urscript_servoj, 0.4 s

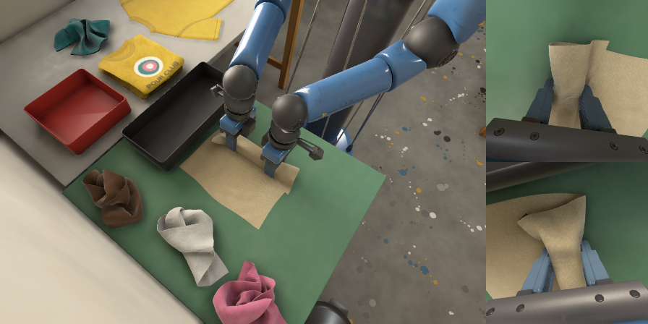R joints -18 0 84 -1 -81 -72, 424 -111 819, 6 0 -100, -100 1 -6, 40. L joints -30 6 76 -2 -80 -60, 427 21 818, 6 1 -100, 100 -2 6, 38. Torso joints 810. Base. Camera 763 158 1503, -38 -28 -88, -60 80 1
servoj([-0.3058, -0.0026, 1.4705, -0.0186, -1.4155, -1.2480]) # right
rq_move(147) # right
servoj([-0.5322, 0.1090, 1.3338, -0.0394, -1.3937, -1.0474]) # left
rq_move(151) # left
set_torso([0.810])
set_base([0.000, 0.000, 0.0000])

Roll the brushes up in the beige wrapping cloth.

servoj([-0.3163, -0.0265, 1.5015, -0.0197, -1.4217, -1.2423]) # right
rq_move(154) # right
servoj([-0.5383, 0.0885, 1.3652, -0.0275, -1.4055, -1.0432]) # left
rq_move(158) # left
